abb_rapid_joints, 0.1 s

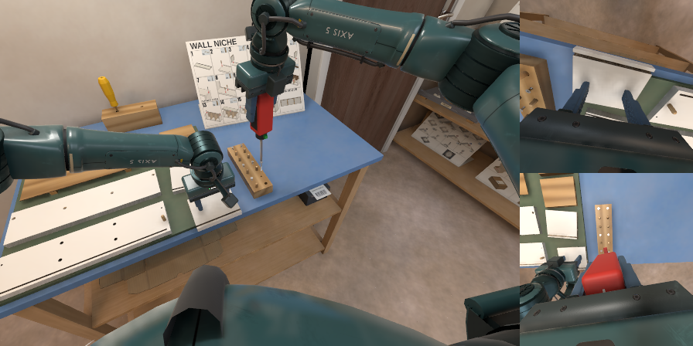R joints 96 26 -88 79 -91 85 -153, 570 -108 1046, 19 8 -98, 42 -91 1, 42. L joints 87 12 -113 83 -102 66 -88, 499 34 839, 18 5 -98, -27 96 0, 60. Torso joints 413. Base. Head -11 47. Camera 107 -16 1341, 67 -13 -73, -19 -98 0
T_ROB_R: MoveAbsJ [96.2,26.5,-88.3,78.7,-91.1,85.2,-152.7], vmax, fine, tool0;
T_ROB_R: g_MoveTo 41.8;
T_ROB_L: MoveAbsJ [87.2,12.3,-113.3,83.2,-101.7,65.9,-88.3], vmax, fine, tool0;
T_ROB_L: g_MoveTo 60.0;
Set_torso [413.1];
Set_base [0.0,0.0,0.0];
Set_head [-11.2,46.6];

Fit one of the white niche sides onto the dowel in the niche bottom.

T_ROB_R: MoveAbsJ [96.3,26.4,-88.2,78.6,-91.0,85.4,-152.7], vmax, fine, tool0;
T_ROB_R: g_MoveTo 31.8;
T_ROB_L: MoveAbsJ [86.9,12.1,-113.5,82.9,-101.4,66.0,-88.6], vmax, fine, tool0;
Set_base [0.0,0.1,0.0];
Set_head [-11.1,46.6];
